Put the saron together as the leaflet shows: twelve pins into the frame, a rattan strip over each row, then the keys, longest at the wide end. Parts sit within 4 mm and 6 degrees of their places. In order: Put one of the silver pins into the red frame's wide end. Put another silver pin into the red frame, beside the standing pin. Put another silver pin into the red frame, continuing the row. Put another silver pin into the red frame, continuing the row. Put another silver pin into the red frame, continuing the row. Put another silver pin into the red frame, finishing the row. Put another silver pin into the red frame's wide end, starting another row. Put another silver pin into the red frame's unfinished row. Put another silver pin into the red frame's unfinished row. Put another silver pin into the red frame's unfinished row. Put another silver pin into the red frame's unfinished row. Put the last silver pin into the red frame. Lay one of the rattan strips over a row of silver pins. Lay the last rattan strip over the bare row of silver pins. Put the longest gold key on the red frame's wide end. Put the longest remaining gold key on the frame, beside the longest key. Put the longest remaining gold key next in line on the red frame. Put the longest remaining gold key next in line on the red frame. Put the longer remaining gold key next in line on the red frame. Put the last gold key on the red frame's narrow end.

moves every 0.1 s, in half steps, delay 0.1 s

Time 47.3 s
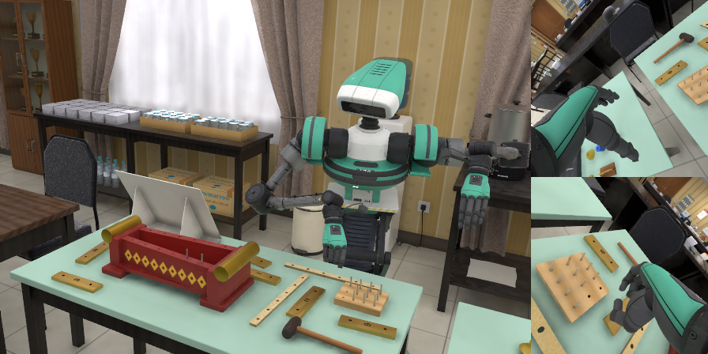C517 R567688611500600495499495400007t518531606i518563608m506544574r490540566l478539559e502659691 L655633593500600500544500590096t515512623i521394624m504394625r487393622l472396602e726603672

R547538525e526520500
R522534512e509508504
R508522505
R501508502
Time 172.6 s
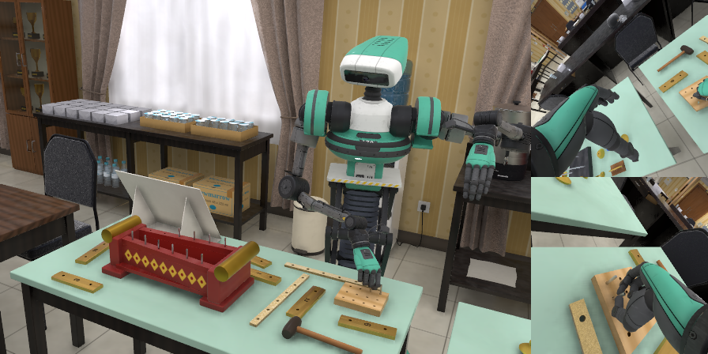C517 R592706609501600496524496403000t518537606i519554608m507543567r490540560l479540554e533651701 L655609593500600500544500590096t515512623i521394624m504394625r487393622l472396602e724587670

R495440503
R482438505
R463444509500502500500
R438452514502506499500
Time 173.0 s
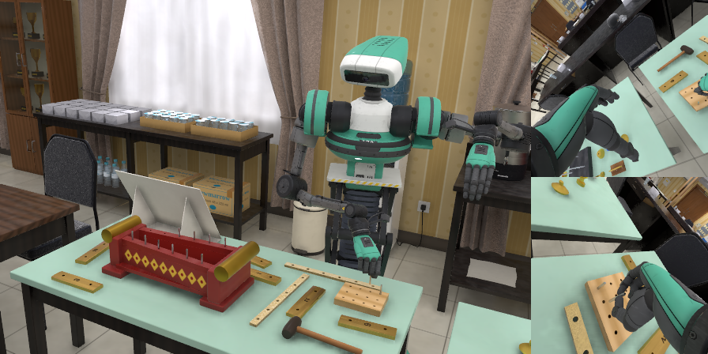C517 R591695609501600496524495403000t517537606i519554608m507544565r490541558l479540553e531650701 L655609593500600500544500590096t515512623i521394624m504394625r487393622l472396602e724587670

R416460520502508499500
R403464523501508502500
R399466524501508502500
R399466524500508500500e426468537
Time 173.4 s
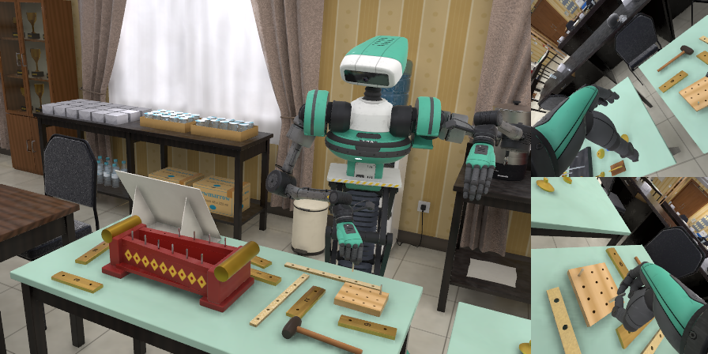C517 R575685613501600496518495402000t517537606i519554608m507544565r490541558l479540553e519648707 L655609593500600500544500590096t515512623i521394624m504394625r487393622l472396602e724587670

R398466522500508500500e428462539
R399466524503508501500
R401466523503508501500
R401468523500508500500
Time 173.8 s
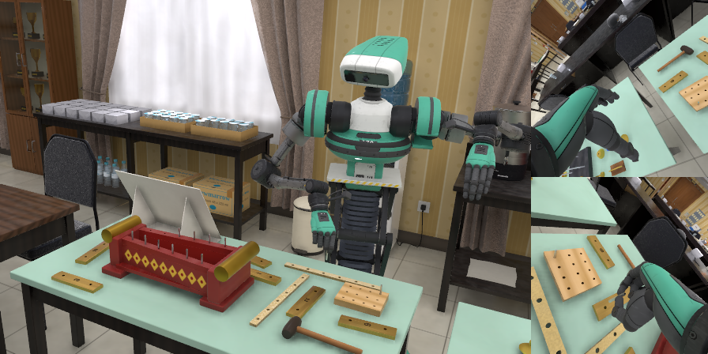C517 R553678618501600496512495401000t517537606i519554608m507544565r490541558l479541553e504640716 L655609593500600500544500590096t515512623i521394624m504394625r487393622l472396602e724587670

R398466522500508500500
R399466524503508501500
R399468524503508501500
R399468524500508500500
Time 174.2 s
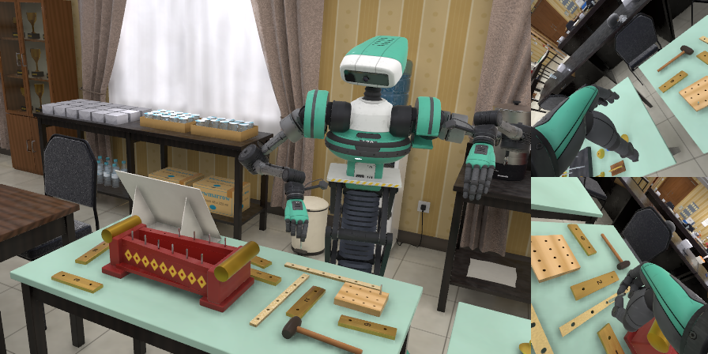C517 R531670623501600496506496400000t517537606i519554608m507544565r490541558l479541553e492628726 L655609593500600500544500590096t515512623i521394624m504394625r487393622l472396602e724587670

R399470524500508500500
R397474525501508502500
R396478523501508502500
R396482523501508502500
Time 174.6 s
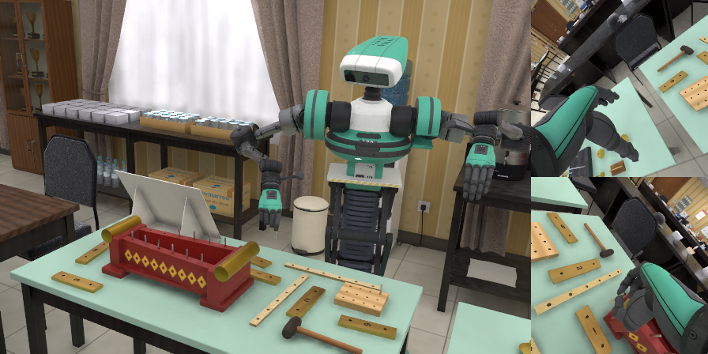C517 R510664628500600495501495400000t517537606i519554608m507544565r490541558l479541553e482610735 L655609593500600500544500590096t515512623i521394624m504394625r487393622l472396602e724587670

R394486523500510500500
R392490524500510500500
R390496525501508502500
R390500525501508502500
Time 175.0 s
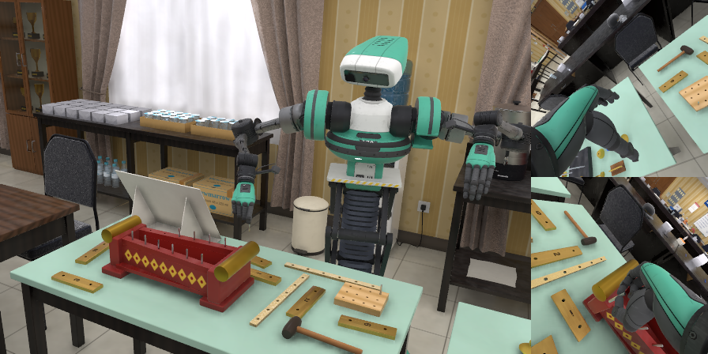C517 R487660633501600495494495400000t517537606i519554608m507544565r490541558l479541553e484607744 L655609593500600500544500590096t515512623i521394624m504394625r487393622l472396602e724587670

R393502525503508501500
R395500524501508502500
R394500523501508502500
R394500523501510502500
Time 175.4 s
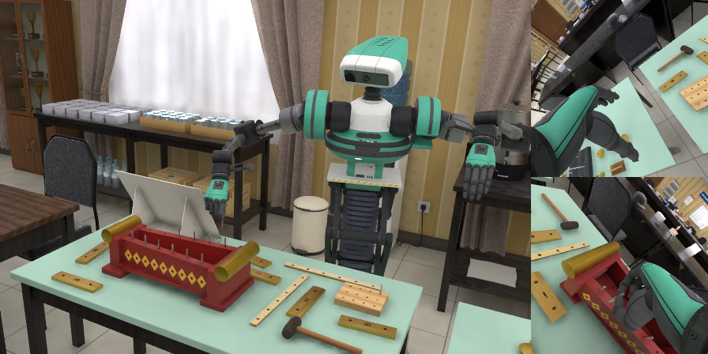C517 R464660639500600496489496401000t517537606i519554608m507544565r490541558l479541553e485609747 L655609593500600500544500590096t515512623i521394624m504394625r487393622l472396602e724587670

R395500524500510500500
R395500524500508500500e488486481
R394500523501508502500e484480475
R394500523501508502500e482478469
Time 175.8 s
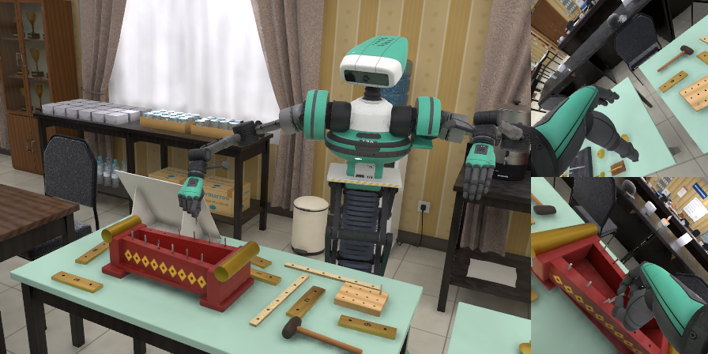C517 R442660644500600496483496402000t517537606i519554608m507544565r490541558l479541553e484607744 L655609593500600500544500590096t515512623i521394624m504394625r487393622l472396602e724587670

R396502523501508502500t502504499r500501499l500501499
R407506521501508502500
R425514517498506501500
R452522509498504501500
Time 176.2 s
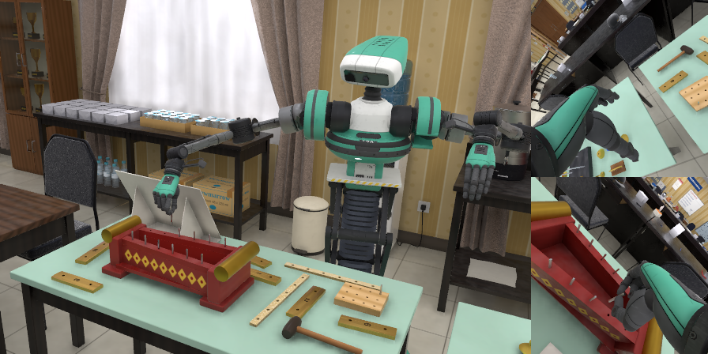C517 R420661649500600496477496403000t518537606i519554608m507544565r490542557l478541552e480603735 L655609593500600500544500590096t515512623i521394624m504394625r487393622l472396602e724587670

R476530503
R493528500
hold
hold
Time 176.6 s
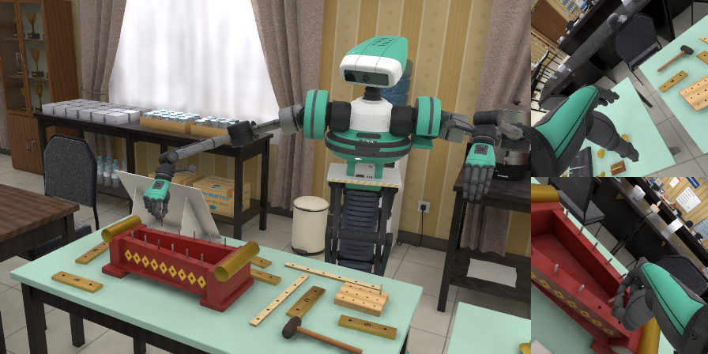C517 R413666650500600496475496403000t519537606i519554608m507544565r490542557l478541552e480606730 L655609593500600500544500590096t515512623i521394624m504394625r487393622l472396602e724587670

R500500500
hold
hold
R501502502
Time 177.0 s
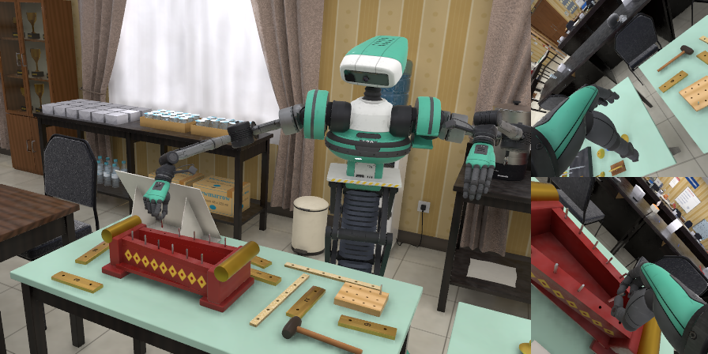C517 R413667650499600496475496403000t519537606i519554608m507544565r490542557l478541552e480606729 L655609593500600500544500590096t515512623i521394624m504394625r487393622l472396602e724587670

R503504505
R504506507499500503500
R504508507
R504508507498500501500
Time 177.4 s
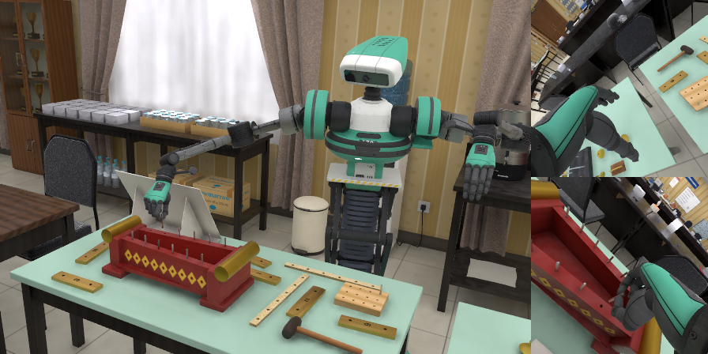C517 R413667651498600496475495403000t519537606i519554608m507544565r490542557l478541552e480606731 L655609593500600500544500590096t515512623i521394624m504394625r487393622l472396602e724587670

R504508507
R506508506498500501500
R503508505497500502500
R503508505
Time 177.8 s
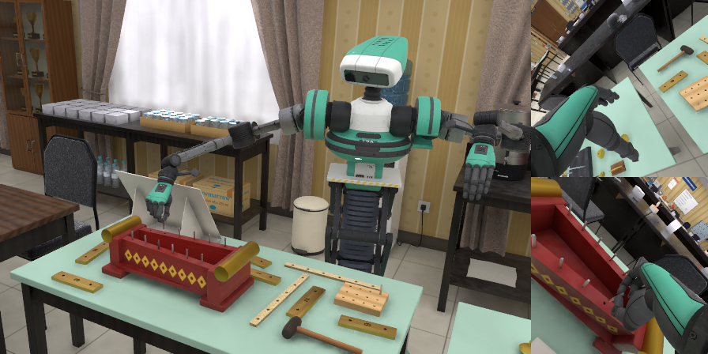C517 R414669652498600494475494403000t519537606i519554608m507544565r490542557l478541552e481607733 L655609593500600500544500590096t515512623i521394624m504394625r487393622l472396602e724587670

R503508505498500501500
R504508502
R502508503
R500508500
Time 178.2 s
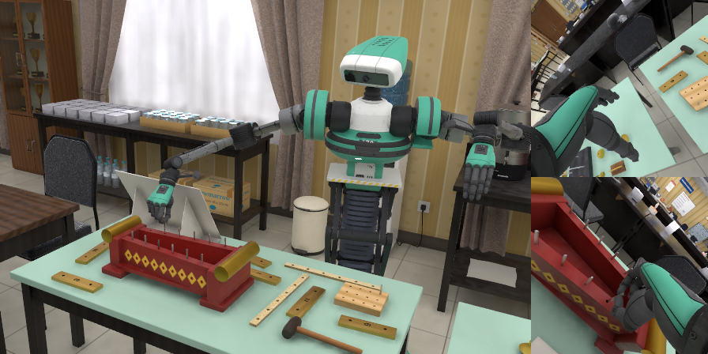C517 R415671653497600493475492403000t519537606i519554608m507544565r490542557l478541552e482609734 L655609593500600500544500590096t515512623i521394624m504394625r487393622l472396602e724587670

R499506498
R498504497
R496506498
R497506499
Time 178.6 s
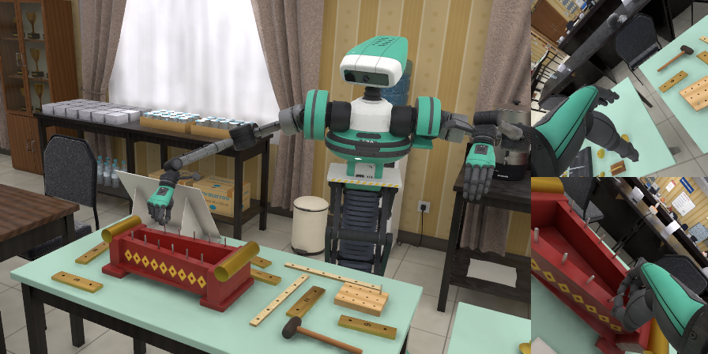C517 R415673653497600493475492403000t519537606i519554608m507544565r490542557l478541552e482609734 L655609593500600500544500590096t515512623i521394624m504394625r487393622l472396602e724587670

R497504499
R500504500
R500506500
R501508502
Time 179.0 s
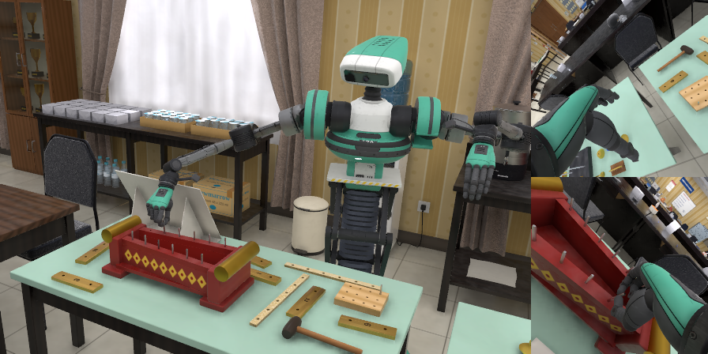C517 R414674653497600493475493403000t519537606i519554608m507544565r490542557l478541552e482610732 L655609593500600500544500590096t515512623i521394624m504394625r487393622l472396602e724587670

R501508502
R500510500
R500510500
R500508500
